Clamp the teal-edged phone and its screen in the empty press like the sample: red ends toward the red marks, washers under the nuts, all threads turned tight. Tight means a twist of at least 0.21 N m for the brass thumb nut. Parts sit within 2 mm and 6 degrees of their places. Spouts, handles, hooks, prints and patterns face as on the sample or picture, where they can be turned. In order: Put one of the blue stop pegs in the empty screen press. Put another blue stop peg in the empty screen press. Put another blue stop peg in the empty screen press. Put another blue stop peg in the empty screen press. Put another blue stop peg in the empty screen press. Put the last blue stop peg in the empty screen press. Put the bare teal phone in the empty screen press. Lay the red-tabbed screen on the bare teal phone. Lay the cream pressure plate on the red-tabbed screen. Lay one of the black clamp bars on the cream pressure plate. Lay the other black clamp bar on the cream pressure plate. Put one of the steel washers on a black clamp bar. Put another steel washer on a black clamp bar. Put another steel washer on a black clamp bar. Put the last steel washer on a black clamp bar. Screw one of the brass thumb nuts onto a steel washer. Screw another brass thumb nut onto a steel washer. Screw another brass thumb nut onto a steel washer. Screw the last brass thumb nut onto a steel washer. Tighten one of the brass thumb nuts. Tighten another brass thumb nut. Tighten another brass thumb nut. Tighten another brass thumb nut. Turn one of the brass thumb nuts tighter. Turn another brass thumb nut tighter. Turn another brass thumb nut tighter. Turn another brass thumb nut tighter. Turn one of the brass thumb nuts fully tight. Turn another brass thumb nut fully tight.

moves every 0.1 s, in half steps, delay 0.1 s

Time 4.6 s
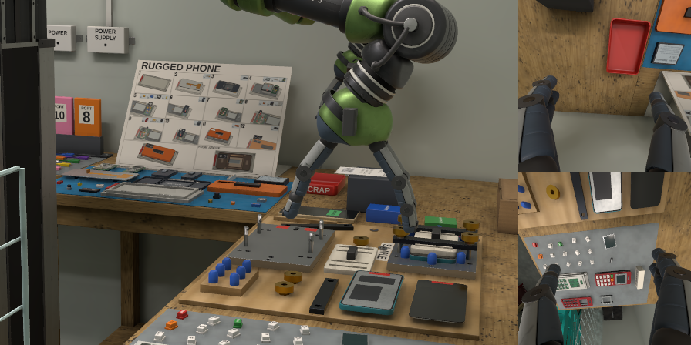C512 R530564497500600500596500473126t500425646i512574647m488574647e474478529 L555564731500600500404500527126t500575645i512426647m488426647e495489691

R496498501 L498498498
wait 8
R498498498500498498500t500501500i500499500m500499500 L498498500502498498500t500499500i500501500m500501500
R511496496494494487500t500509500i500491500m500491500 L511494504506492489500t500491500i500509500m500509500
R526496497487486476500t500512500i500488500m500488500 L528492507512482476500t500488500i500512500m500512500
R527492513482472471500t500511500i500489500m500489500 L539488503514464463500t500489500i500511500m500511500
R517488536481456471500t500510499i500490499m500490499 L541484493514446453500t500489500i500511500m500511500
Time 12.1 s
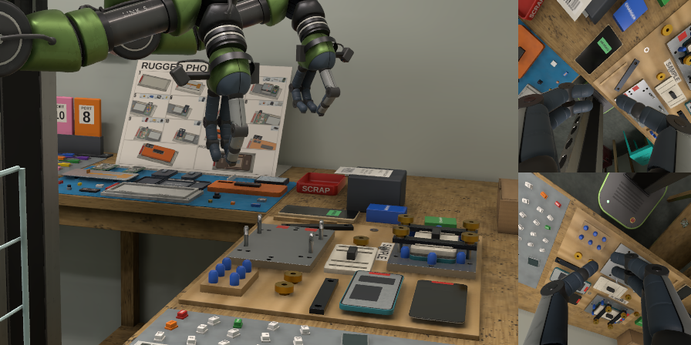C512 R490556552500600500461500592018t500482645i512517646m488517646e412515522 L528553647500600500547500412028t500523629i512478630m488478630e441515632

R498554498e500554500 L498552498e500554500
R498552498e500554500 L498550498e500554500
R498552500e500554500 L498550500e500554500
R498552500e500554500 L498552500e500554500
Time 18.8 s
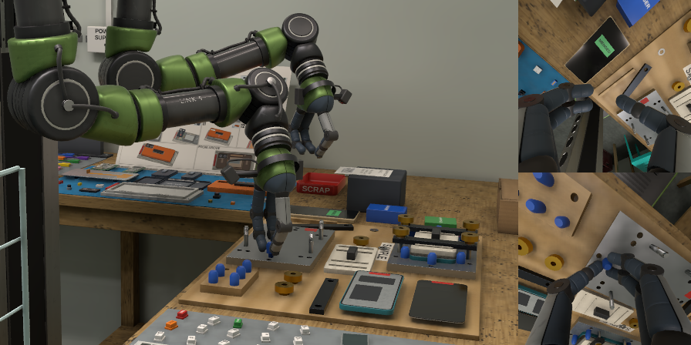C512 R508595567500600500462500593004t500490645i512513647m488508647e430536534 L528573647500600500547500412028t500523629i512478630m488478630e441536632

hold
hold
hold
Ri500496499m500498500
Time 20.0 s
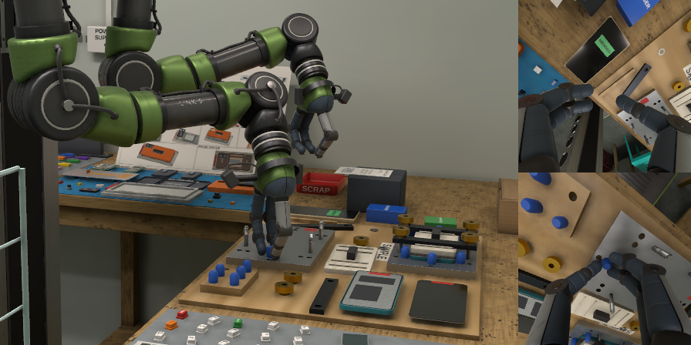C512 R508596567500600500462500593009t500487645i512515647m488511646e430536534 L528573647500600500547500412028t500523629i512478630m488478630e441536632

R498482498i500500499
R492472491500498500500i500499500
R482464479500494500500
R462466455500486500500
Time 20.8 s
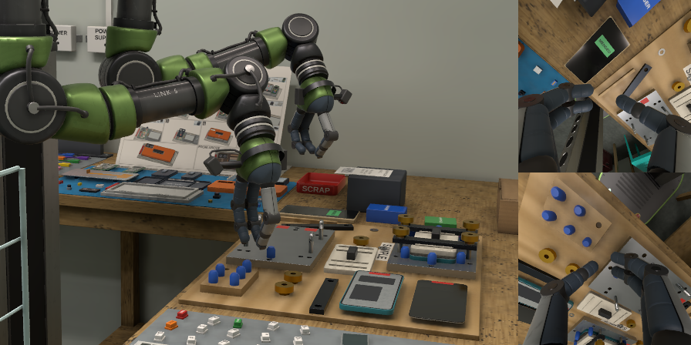C512 R500589557500600500452500588018t500482646i512517647m488517647e418537526 L528573647500600500547500412028t500523629i512478630m488478630e441536632

R443498434500478500500
R465500461
R483500481
R493500493
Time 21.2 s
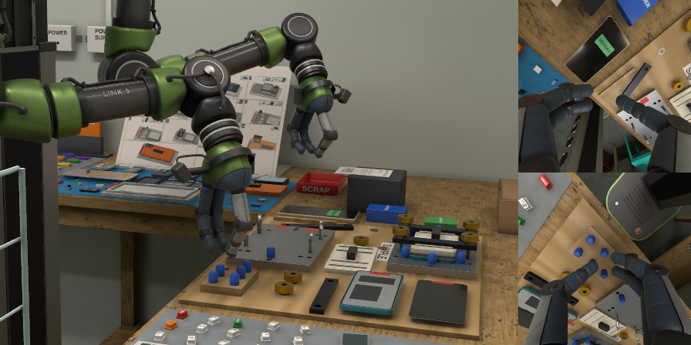C512 R490589544500600501440499580018t500482646i512517647m488517647e403534519 L528573647500600500547500412028t500523629i512478630m488478630e441536632

hold
R498498500500498498500
hold
hold
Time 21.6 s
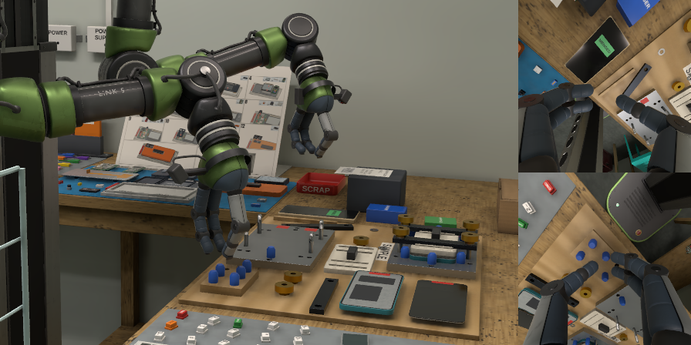C512 R489589543500600501440499580018t500482646i512517647m488517647e401534518 L528573647500600500547500412028t500523629i512478630m488478630e441536632

R500500500500500500500
hold
hold
hold
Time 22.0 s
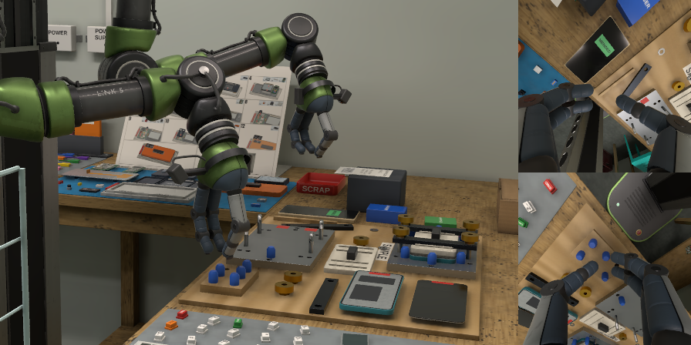C512 R489589543500600501439500580018t500482646i512517647m488517647e401533518 L528573647500600500547500412028t500523629i512478630m488478630e441536632

R498508500
R498516500498500500500
R498528500
R498534500
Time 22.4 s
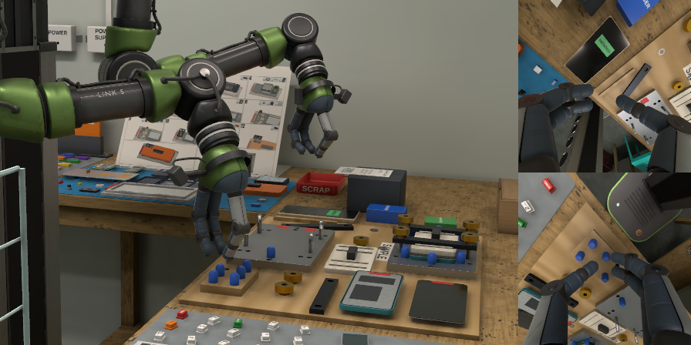C512 R489590543500600500439500580018t500482646i512517647m488517647e401534518 L528573647500600500547500412028t500523629i512478630m488478630e441536632

R498532500
R498524500t500504500i500495500m500496500
R498514500t500505500m500495500
Rt500505500i500494500
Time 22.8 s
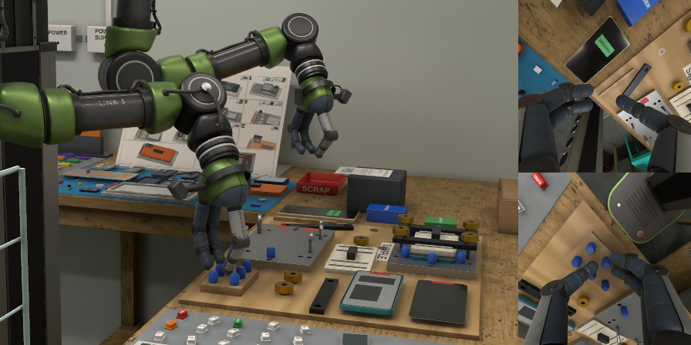C512 R489595543500600500439500580017t500483646i512516647m488516647e402534518 L528573647500600500547500412028t500523629i512478630m488478630e441536632

Rt500505500i500494500m500495500
Rt500505500i500494500m500495500
Rt500503500i500494500m500495500
Rt500502499i500498499m500499499
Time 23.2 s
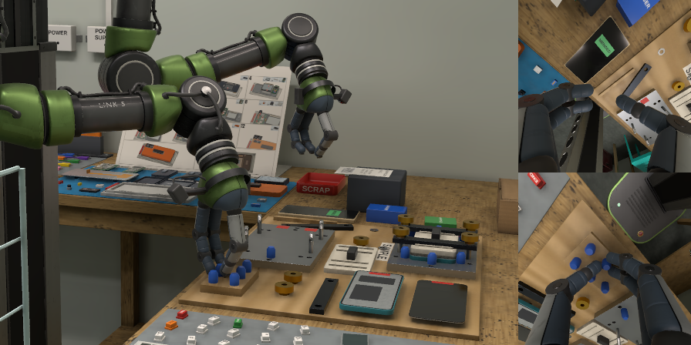C512 R489596543500600500439500580005t500488646i512510647m488511647e402534518 L528573647500600500547500412028t500523629i512478630m488478630e441536632

Rt500505497i500496497m500497498
Ri500497498
R500494500t500506498i500496499m500495499
R498482500i500496499
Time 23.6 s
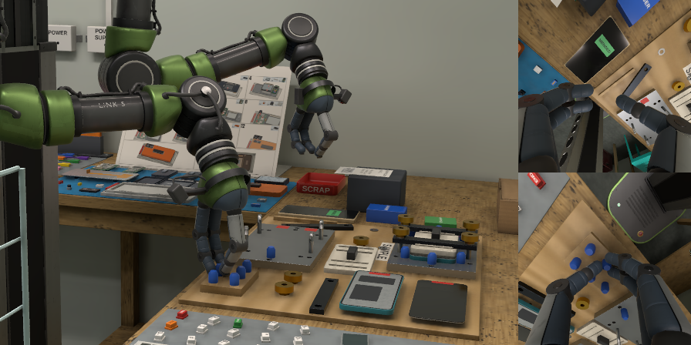C512 R489596543500600500439500580004t500489645i512509647m488511647e402534518 L528573647500600500547500412028t500523629i512478630m488478630e441536632

R505466503
R512448510
R533448529
R561462551
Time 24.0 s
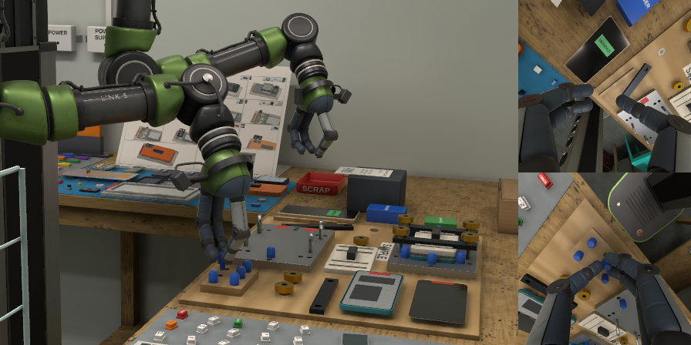C512 R490590544500600500439500580004t500489645i512509647m488510647e403534519 L528573647500600500547500412028t500523629i512478630m488478630e441536632

R587482571
R601500585
R606510588
R601514585
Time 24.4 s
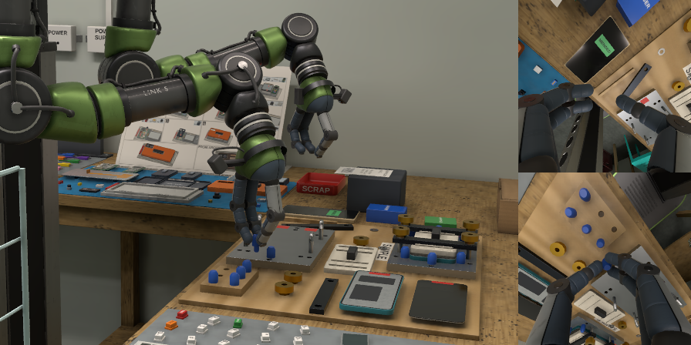C512 R502587554500600500440500580004t500489645i512509647m488510647e417536526 L528573647500600500547500412028t500523629i512478630m488478630e441536632

R585516571
R561516553
R536514533
R517508516
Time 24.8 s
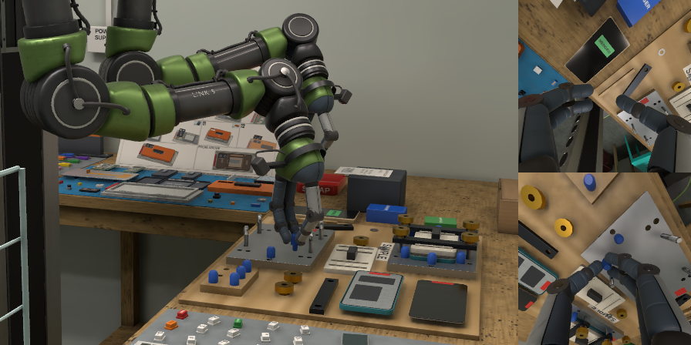C512 R519591568499600499440500580004t500489645i512509647m488510647e434536536 L528573647500600500547500412028t500523629i512478630m488478630e441536632

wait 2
R498500498
hold
Rm500494497
hold
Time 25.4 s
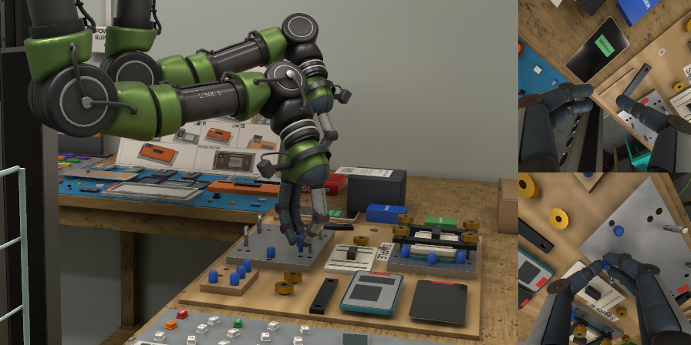C512 R520591569500600500439500580004t500489645i512509647m488510647e436535537 L528573647500600500547500412028t500523629i512478630m488478630e441536632

hold
Rm500496498
Rm500497499
Rt500504499
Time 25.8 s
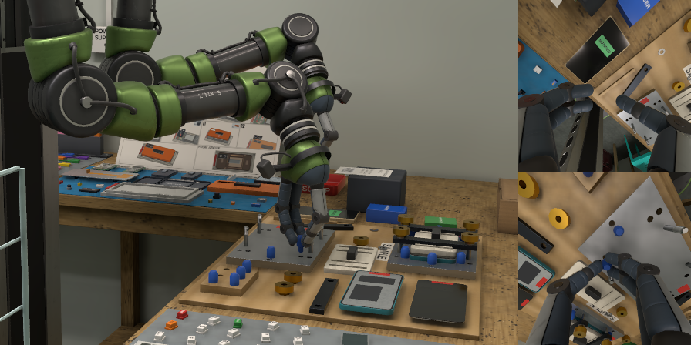C512 R520591569500600500439500580003t500489645i512509647m488510647e436535537 L528573647500600500547500412028t500523629i512478630m488478630e441536632

hold
hold
R498504498
R497510496502500500500
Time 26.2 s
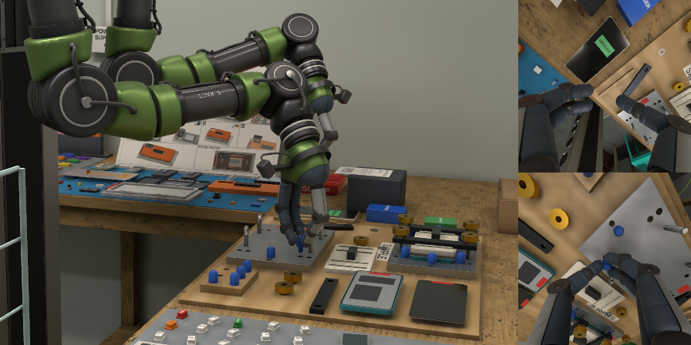C512 R520592569500600500439500580004t500489646i512509647m488511647e436535537 L528573647500600500547500412028t500523629i512478630m488478630e441536632

R497514496
R497516496
R498516498
R498514498
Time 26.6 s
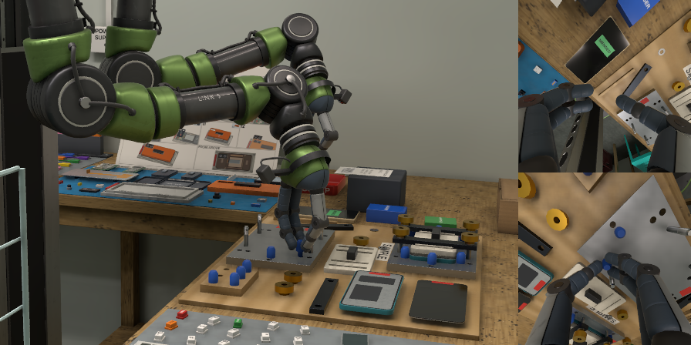C512 R520594569500600500440500580004t500489646i512509647m488511647e436536537 L528573647500600500547500412028t500523629i512478630m488478630e441536632

R498510500m500496498
Rt500505498
hold
Rm500496499
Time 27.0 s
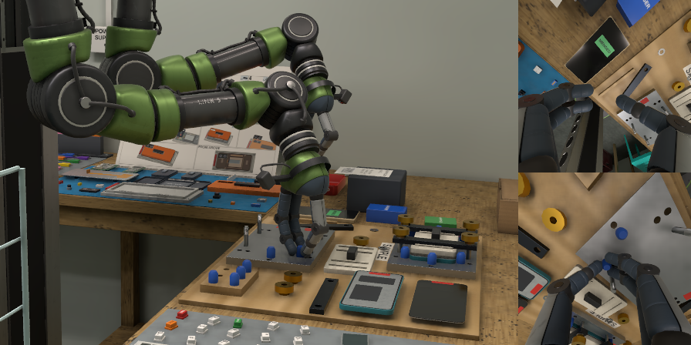C512 R520596569500600500440500580004t500489646i512509647m488510647e436536537 L528573647500600500547500412028t500523629i512478630m488478630e441536632

hold
hold
R498498498t500502499i500498499m500498499
Rt500499500i500499500m500500499
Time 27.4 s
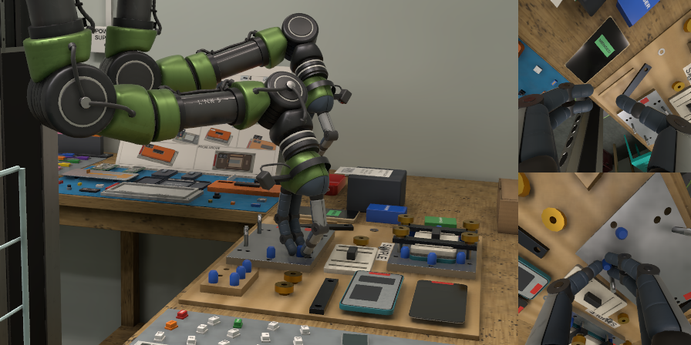C512 R520596569500600500440500580003t500489646i512509647m488510647e436536537 L528573647500600500547500412028t500523629i512478630m488478630e441536632

R498498498t500498500i500502500m500502500
Rt500497500i500503500m500503500
R498496500t500497500i500505500m500504500
R498494500t500495500i500508500m500507500
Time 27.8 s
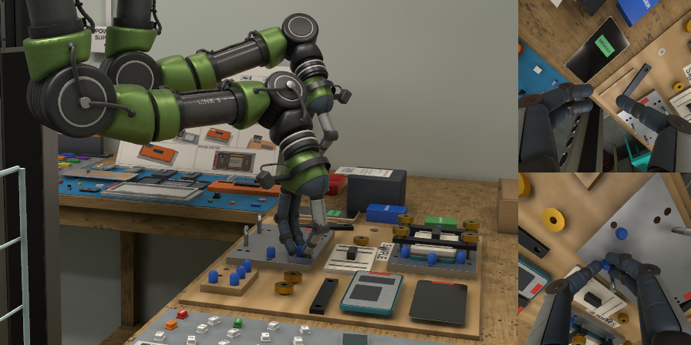C512 R520596568500600500439499580007t500487646i512510647m488512647e436536537 L528573647500600500547500412028t500523629i512478630m488478630e441536632

R498488500i500506500m500504500
R497480496
R490472489
R478468479
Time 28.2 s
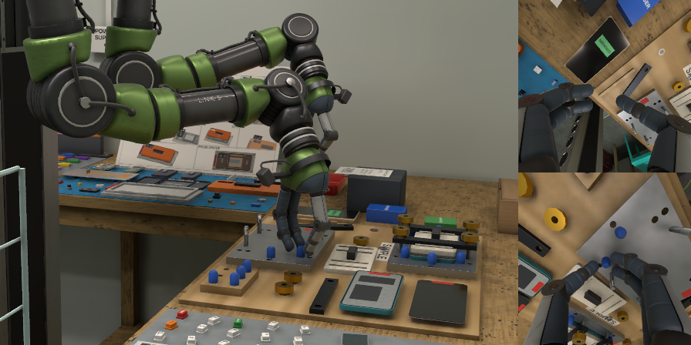C512 R520594569500600500439500580018t500483646i512517647m488517647e436536537 L528573647500600500547500412028t500523629i512478630m488478630e441536632

R457472460
R435480438
R420490420i500499500
R411494411
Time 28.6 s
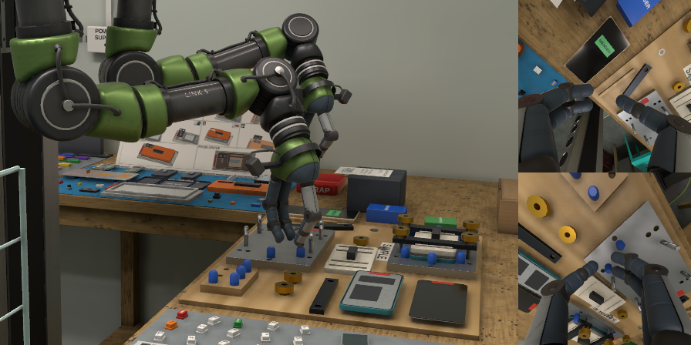C512 R514589563500600501439499580018t500482646i512517647m488517647e429536533 L528573647500600500547500412028t500523629i512478630m488478630e441536632

R408498410
R408498410
R413500415
R418500422
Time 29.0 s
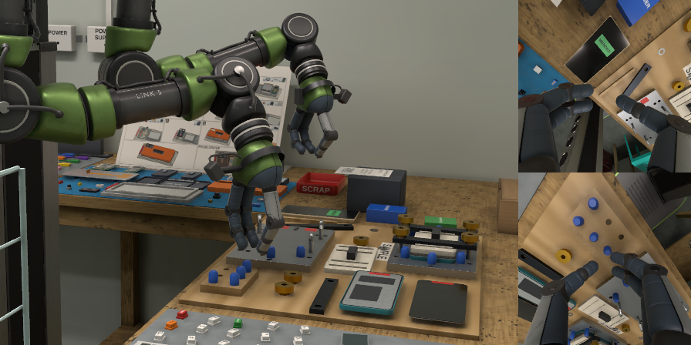C512 R500589548500600501439499580018t500482646i512516647m488517647e412536524 L528573647500600500547500412028t500523629i512478630m488478630e441536632

R435500440
R455498459
R476498478
hold
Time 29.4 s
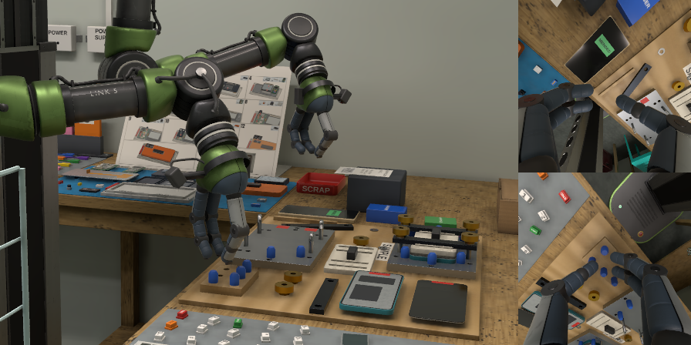C512 R488589537500600501440499580018t500482646i512516647m488517647e397532519 L528573647500600500547500412028t500523629i512478630m488478630e441536632

hold
R498500500
hold
hold
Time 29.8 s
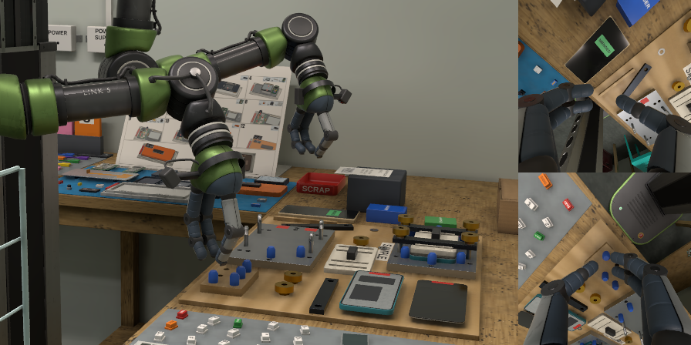C512 R487589536500600501439499580018t500482646i512516647m488517647e396532519 L528573647500600500547500412028t500523629i512478630m488478630e441536632

R498500500
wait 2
R498508500
R498518500
R498528500
R498534500
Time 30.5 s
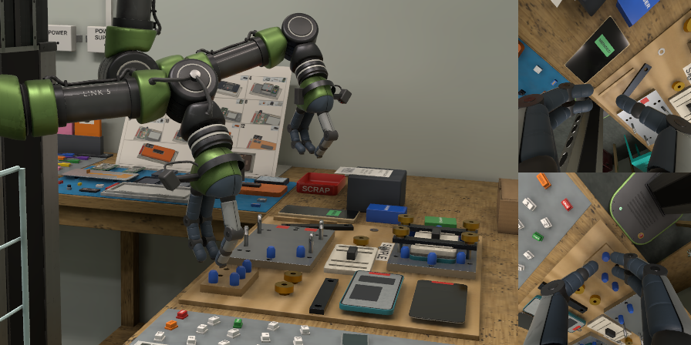C512 R487590536500600500440499580018t500482646i512516647m488517647e396532519 L528573647500600500547500412028t500523629i512478630m488478630e441536632

R498530500
R498524500t500505500i500495500m500495500
R500514500t500506500i500494500
R500508500t500506500i500494500m500495500
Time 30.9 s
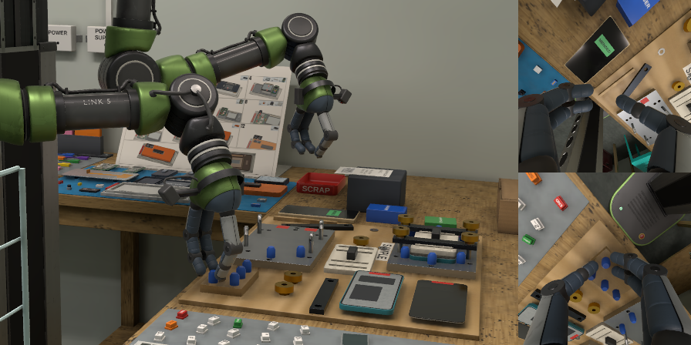C512 R487595536500600500440499580017t500483646i512516647m488517647e396532519 L528573647500600500547500412028t500523629i512478630m488478630e441536632

Rt500506500i500494500m500494500
Rt500506500i500494500m500495500
Rt500501499i500498499m500497499
Rt500504498i500496498
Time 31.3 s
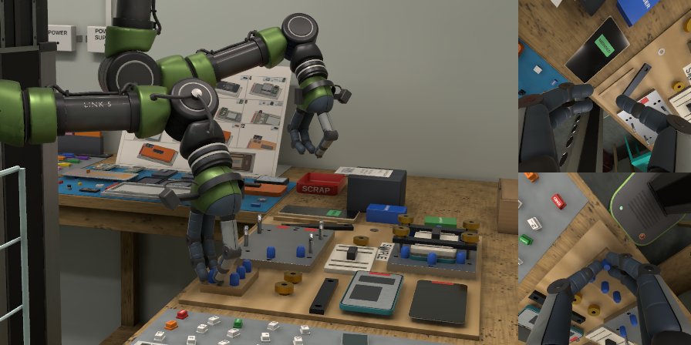C512 R487596536500600500439499580006t500489646i512510648m488512647e396532519 L528573647500600500547500412028t500523629i512478630m488478630e441536632

Rt500505497i500495497m500497498
Rt500507497
R498494498t500506498m500496499
R498484500
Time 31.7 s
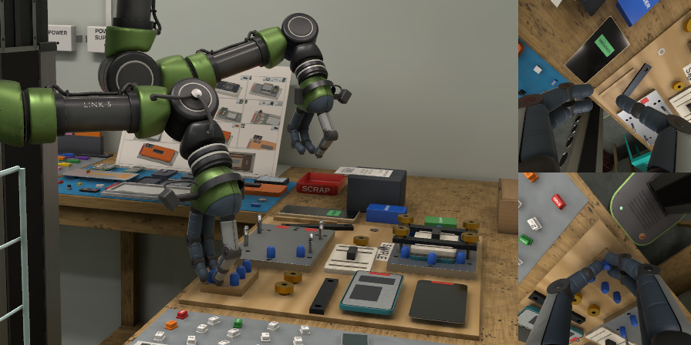C512 R487596536500600500439499580004t500489646i512509647m488511647e396532519 L528573647500600500547500412028t500523629i512478630m488478630e441536632

R499476504498498498500
R502474512498492498500
R507478529500482500500
R515484552500470500500
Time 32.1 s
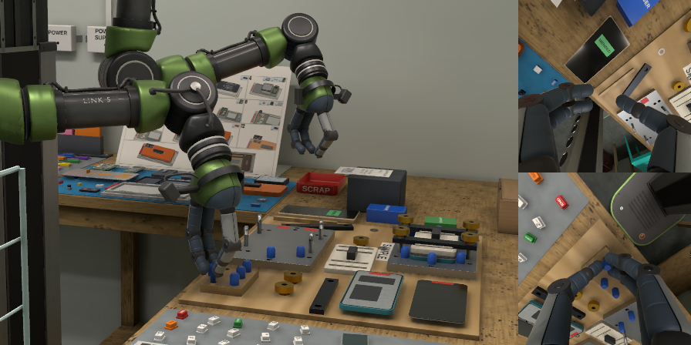C512 R487593536500600500438500579003t500490646i512509647m488511647e396532518 L528573647500600500547500412028t500523629i512478630m488478630e441536632

R523488579500456500500
R530490600500442500500
R535492614500434500500
R536492622502430500500
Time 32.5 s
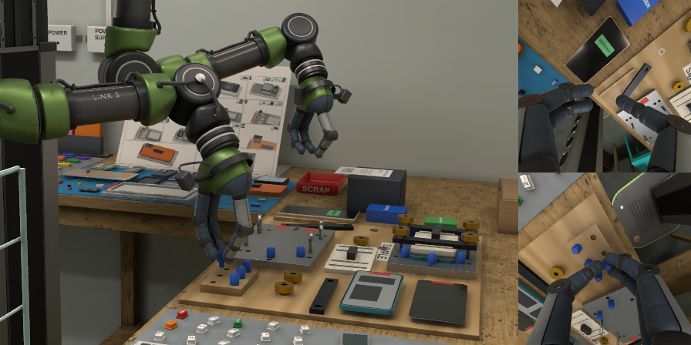C512 R491591548500600499422501563003t500490646i512509647m488511647e401533517 L528573647500600500547500412028t500523629i512478630m488478630e441536632

R533492616502432500500
R529496605502440500500
R523500581502452500500
R515508556502468500500
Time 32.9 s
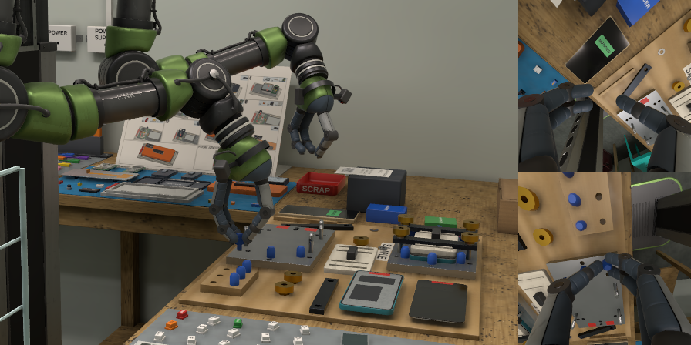C512 R496590567500600499404500529003t500490646i512509647m488511647e411535520 L528573647500600500547500412028t500523629i512478630m488478630e441536632

R507508531502480500500
R502506514
hold
hold
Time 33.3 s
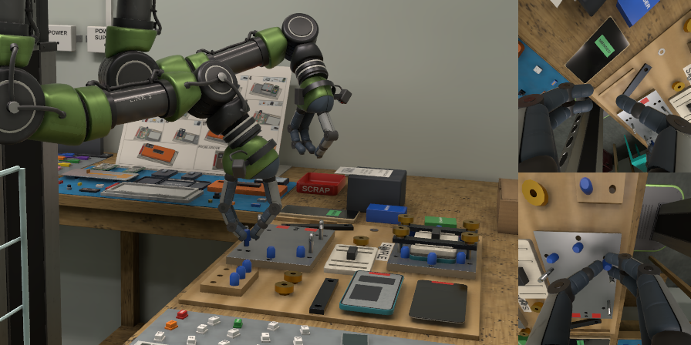C512 R499591575500600500401500514003t500490646i512509647m488511647e415536522 L528573647500600500547500412028t500523629i512478630m488478630e441536632

hold
hold
Ri500497499m500495498
hold
hold
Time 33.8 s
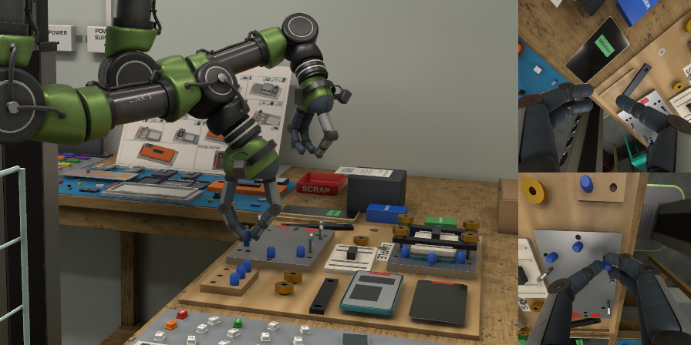C512 R499591575500600500401500513003t500490646i512509647m488511647e414536522 L528573647500600500547500412028t500523629i512478630m488478630e441536632

Ri500496498m500496498
hold
hold
R500506500
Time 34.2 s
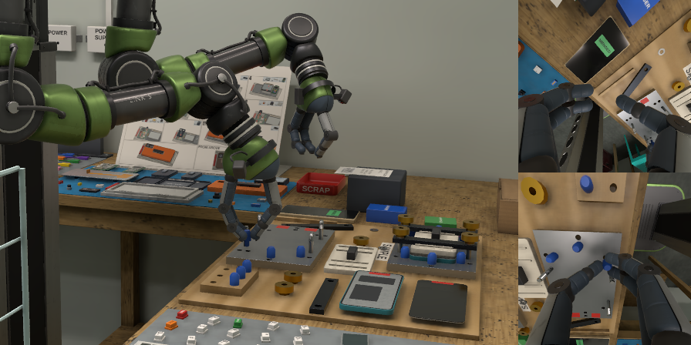C512 R499591575500600500401500513003t500490646i512509647m488511647e414536522 L528573647500600500547500412028t500523629i512478630m488478630e441536632

R500512500
R500516500
R500516500
R500516500
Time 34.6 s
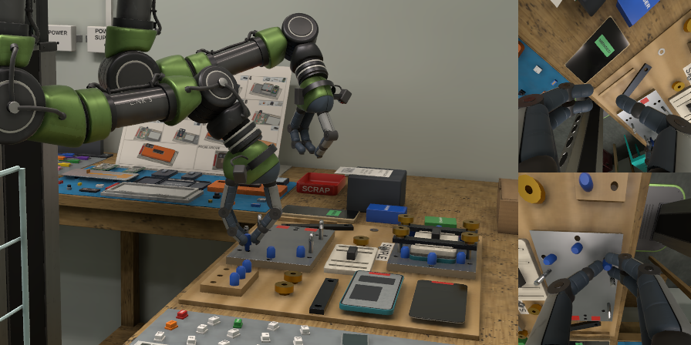C512 R499593575500600500401500513003t500490646i512509647m488511647e415536522 L528573647500600500547500412028t500523629i512478630m488478630e441536632

R498514500
R498510498
hold
hold
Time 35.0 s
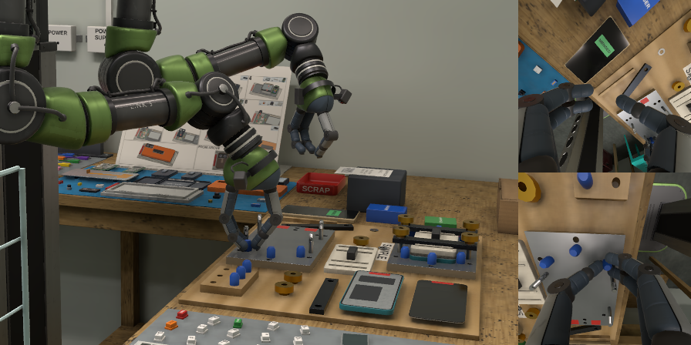C512 R499596575500600500401500513003t500490646i512509647m488511647e415536522 L528573647500600500547500412028t500523629i512478630m488478630e441536632

hold
R498498500i500496499m500496499
Rt500502498i500499499m500499499
Rt500496500i500504500m500503500
R498498500t500493500i500507500m500505500
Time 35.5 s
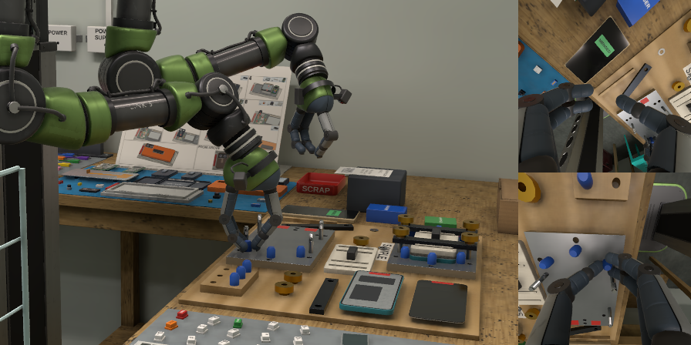C512 R499596574500600500401500513004t500490646i512509647m488511647e415536522 L528573647500600500547500412028t500523629i512478630m488478630e441536632

R498496500t500493500i500507500m500505500
R498494500t500495500m500504500
R498488500
R498482498
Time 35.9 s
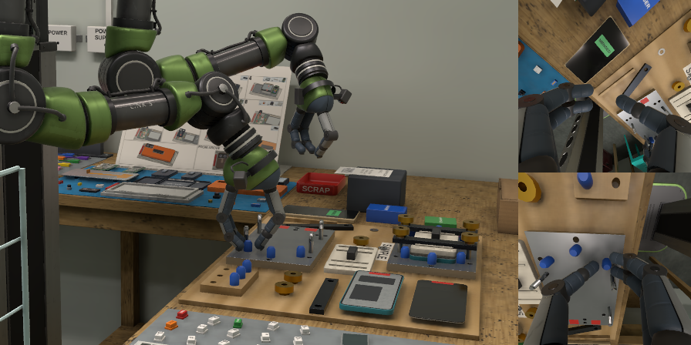C512 R499596575500600500401500513015t500483645i512515647m488515647e415536522 L528573647500600500547500412028t500523629i512478630m488478630e441536632

R496478490
R496478478
R494480452
R494482426
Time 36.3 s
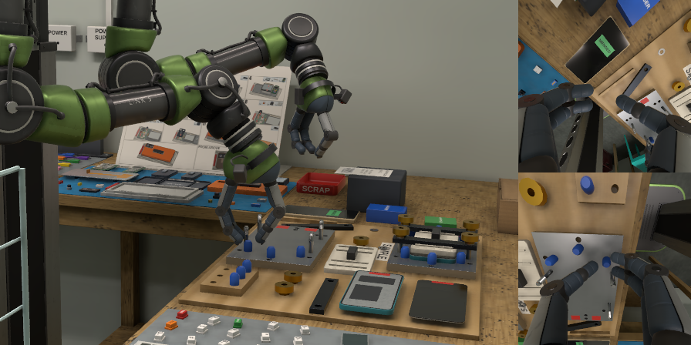C512 R499592573500600500401500513018t500482645i512517647m488517647e414536522 L528573647500600500547500412028t500523629i512478630m488478630e441536632

R492486400
R490490386
R489492384
R491492394
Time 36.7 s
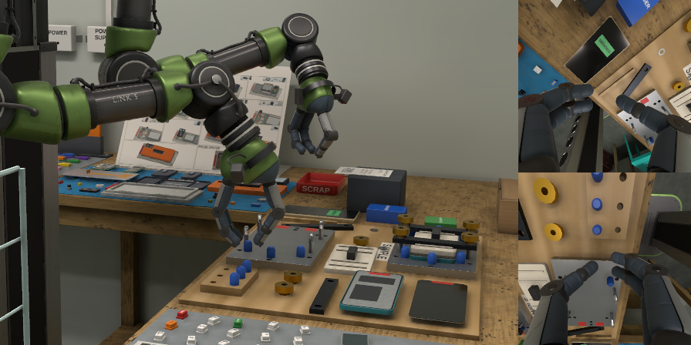C512 R498590559500600501401500513018t500482645i512517647m488517647e405534519 L528573647500600500547500412028t500523629i512478630m488478630e441536632

R492494416
R495496442
R497498468
hold
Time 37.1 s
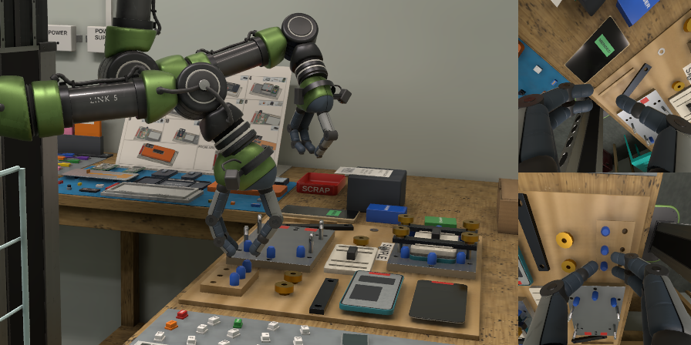C512 R497589544500600501401500513018t500482645i512517647m488517647e397533522 L528573647500600500547500412028t500523629i512478630m488478630e441536632

hold
hold
hold
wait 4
R498508500
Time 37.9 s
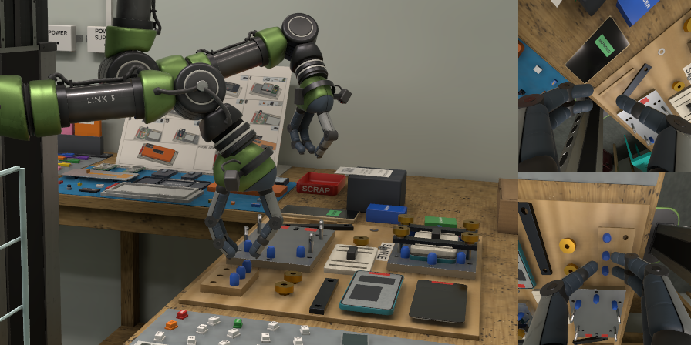C512 R497589542500600500401500513018t500482645i512517647m488517647e396532522 L528573647500600500547500412028t500523629i512478630m488478630e441536632

R498518498498502500500
R498528498
R498534500
R498530500
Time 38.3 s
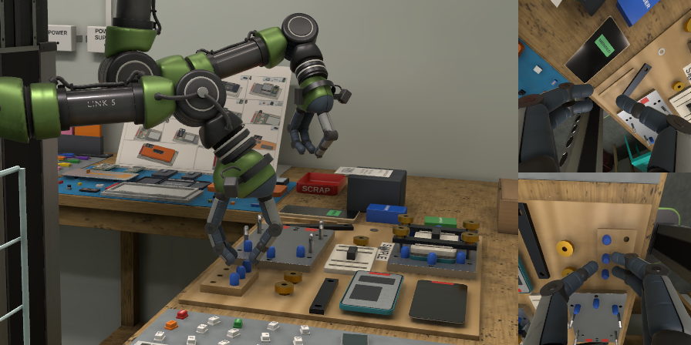C512 R497592542500600499401500514018t500482645i512517647m488517647e396533522 L528573647500600500547500412028t500523629i512478630m488478630e441536632

R498524500t500504500i500496500m500496500
R498514500t500505500i500495500m500495500
R498508500i500495500
R498504500t500505500i500495500m500495500
